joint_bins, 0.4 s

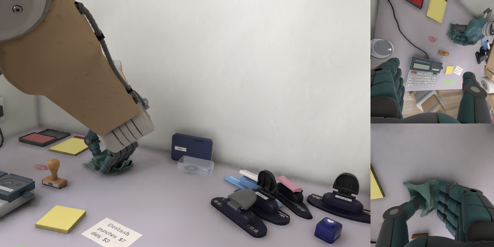R joints 37 36 64 -147 101 -42, 592 -467 28, 1 0 -100, -79 -61 -1, 32, tips 0 -33 181, 43 25 183, 14 25 183, -14 25 183, -43 25 183. L joints 74 -6 55 38 -115 106, 598 -119 270, -15 -40 -90, -40 -81 42, 156, tips 0 97 180, 43 -93 183, 14 -93 183, -14 -93 183, -43 -93 183. Torso joints 472. Camera -293 -282 426, 86 -43 -29, -43 -90 7

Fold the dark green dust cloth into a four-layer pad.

128 128 129 128 129 129 0 128 145 120 128 117 125 128 117 125 128 117 125 128 117 125 128 128 129 128 128 128 255 128 128 128 128 128 128 128 128 128 128 128 128 128 128 128 128
